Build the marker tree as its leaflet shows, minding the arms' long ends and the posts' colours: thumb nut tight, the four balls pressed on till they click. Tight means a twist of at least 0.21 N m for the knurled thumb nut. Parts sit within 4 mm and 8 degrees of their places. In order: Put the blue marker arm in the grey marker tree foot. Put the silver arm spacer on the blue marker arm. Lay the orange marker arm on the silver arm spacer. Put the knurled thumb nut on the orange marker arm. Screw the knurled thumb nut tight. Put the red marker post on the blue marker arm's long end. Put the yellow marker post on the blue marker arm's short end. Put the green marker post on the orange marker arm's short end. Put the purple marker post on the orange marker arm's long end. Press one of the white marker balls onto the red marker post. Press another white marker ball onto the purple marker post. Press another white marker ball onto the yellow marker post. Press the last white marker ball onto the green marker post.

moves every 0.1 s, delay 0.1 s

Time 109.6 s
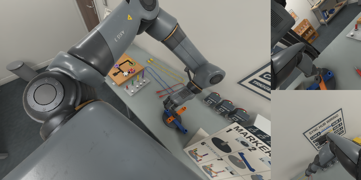C558 R623534280483545588598513512096t517487622i529606623m506607625r482607621e609572171 L549615303501600501585499553040t517482624i526425625m506425624r487460567e501524334 E537557

L500500500
hold
hold
Lt500503500i501495501m500504498
Lt500513501i502485502m500517488
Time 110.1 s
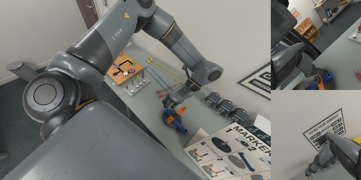C558 R623534280483545588598513512096t517487622i529606623m506607625r482607621e609572171 L549615303500600500584500554040t517482624i526425625m506425624r487460567e500524334 E537557

Lt500523500i502479501m500529469
Lt500526498i502476498m500525459
Lt500520497i502483497m500514465
Lm500503484
Lm500502493
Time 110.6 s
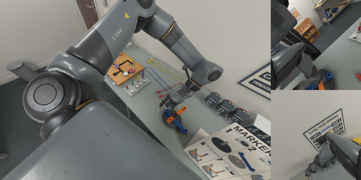C558 R623534280483545588598513512096t517487622i529606623m506607625r482607621e609572171 L549615303500600500584500554065t517508623i529398625m506455583r487460567e500524334 E537557

Lm500500496
hold
hold
hold
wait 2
B496500500
